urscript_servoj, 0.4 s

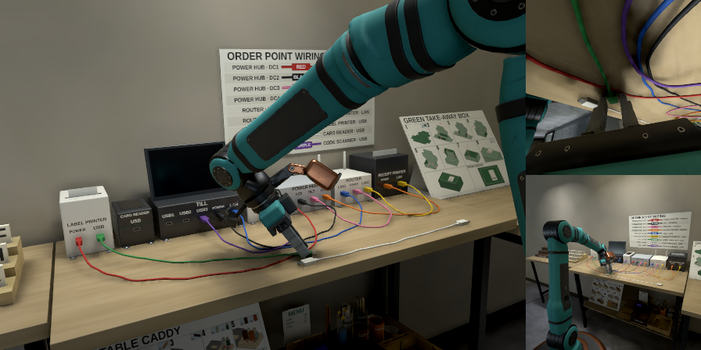R joints -19 8 110 -27 85 136, 624 82 19, -18 -54 -82, 95 -32 1, 22. Camera -97 413 330, 93 -32 -19, -34 -94 -5
servoj([-0.3254, 0.1414, 1.9171, -0.4773, 1.4878, 2.3658])
rq_move(203)

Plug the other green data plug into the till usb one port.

servoj([-0.3265, 0.1428, 1.9202, -0.4779, 1.4849, 2.3689])
rq_move(254)
